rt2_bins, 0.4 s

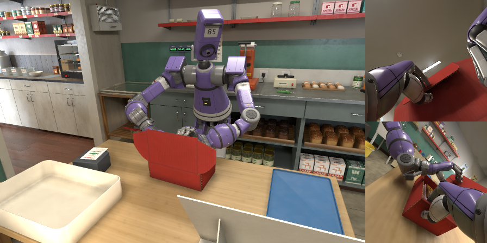R 610 -61 63, 23 26 -94, 22 92 31, 4, tips 15 37 124, 20 55 126, 4 58 126, -12 63 120. L 703 52 173, 99 -14 -7, -7 1 -100, 23, tips 15 -27 124, 21 -65 125, 4 -66 125, -13 -66 122. Base. Camera 1509 366 580, -88 -32 -34, -33 94 -3

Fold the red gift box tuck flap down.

0 128 128 128 128 128 128 255 128 128 128 128 128 128 128 128 128 128 128 128 106 131 157 134 171 129 180 128 129 128 128 127 128 128 126 128 128 127 128 128 128 128
